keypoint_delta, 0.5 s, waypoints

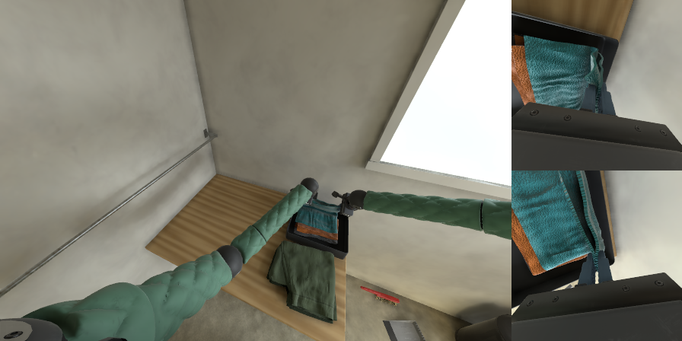R 470 761 632, 2 87 49, 34 -47 82, 7. L 312 761 699, 25 88 40, 34 -47 81, 6. Base. Head 9 37. Camera 1704, 0 61 79, 100 1 0

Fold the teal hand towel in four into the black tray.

R485536465493505484496504493 L485535465492510486495504492 B500500500
